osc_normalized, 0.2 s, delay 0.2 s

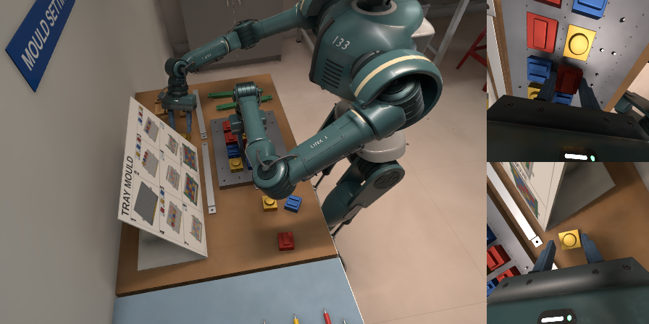R 570 -138 64, 13 38 -91, 95 -32 0, 49. L 344 -20 59, 0 0 -100, -100 -2 0, 42. Base. Camera 426 718 832, -5 -65 -76, -99 15 -6

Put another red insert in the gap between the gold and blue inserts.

[0.002, 0.002, -0.111, 0.000, 0.000, 0.000, -0.08, 0.001, 0.003, -0.023, 0.000, 0.000, 0.000, 0.42, 0.000, 0.000, 0.000]
